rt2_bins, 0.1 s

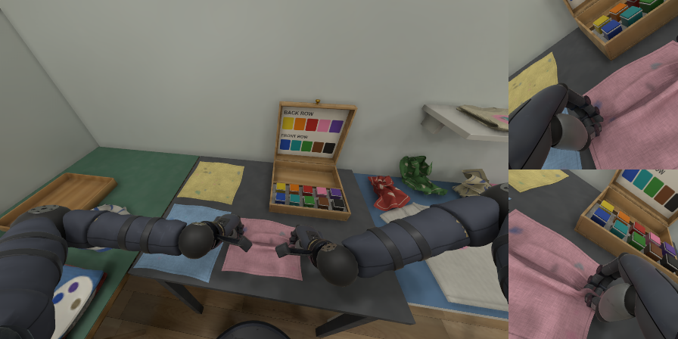R 382 -99 823, 2 16 -99, 100 -3 2, 0, tips 16 45 121, 23 59 125, 5 57 124, -10 43 56, -22 42 51. L 397 87 823, 0 -16 -99, -99 14 -2, 0, tips 16 -47 122, 24 -57 125, 6 -56 123, -10 -43 56, -22 -42 51. Base. Head 5 42. Camera 134 7 1371, 74 7 -67, 9 -100 0

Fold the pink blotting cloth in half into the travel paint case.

0 129 128 133 128 128 128 255 128 128 128 128 128 128 128 128 128 128 128 128 128 128 128 129 128 133 128 128 128 255 128 128 128 128 128 128 128 128 128 128 128 128 128 128 128 128 128 128 128 128
